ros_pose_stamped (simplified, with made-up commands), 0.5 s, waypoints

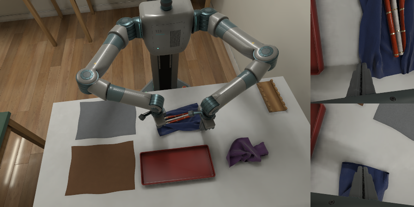R 587 -123 888, 0 0 -100, -97 -24 0, 2. L 629 126 876, 0 0 -100, -99 -10 0, 2. Base. Camera 1057 -133 1934, -51 1 -86, 11 99 -6
right_pose: {position: {x: 0.5868, y: -0.1229, z: 0.8878}, orientation: {x: 0.787, y: -0.617, z: -0.002, w: 0.000}}
right_gripper: {position: 0.0018}
left_pose: {position: {x: 0.6294, y: 0.1262, z: 0.8760}, orientation: {x: 0.743, y: -0.669, z: 0.001, w: 0.001}}
left_gripper: {position: 0.0018}
base: {forward: 0.0000, left: 0.0000, turn_left: 0.000}

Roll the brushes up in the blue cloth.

right_pose: {position: {x: 0.5963, y: -0.1203, z: 0.9123}, orientation: {x: 0.781, y: -0.624, z: -0.002, w: 0.001}}
right_gripper: {position: 0.0002}
left_pose: {position: {x: 0.6213, y: 0.1293, z: 0.9004}, orientation: {x: 0.749, y: -0.662, z: 0.000, w: 0.001}}
left_gripper: {position: 0.0000}
